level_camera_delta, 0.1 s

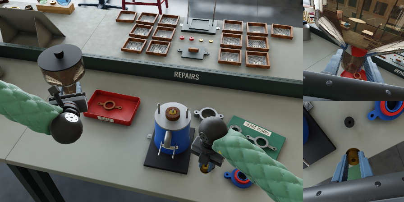R 162 903 535, 0 100 0, 84 0 -54, 23. L -299 645 692, -19 16 97, 98 0 20, 47. Base. Camera 1016, -3 72 69, 100 4 0

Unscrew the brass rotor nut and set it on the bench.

R510548484500515500477 L500500500500500500490 B500500500
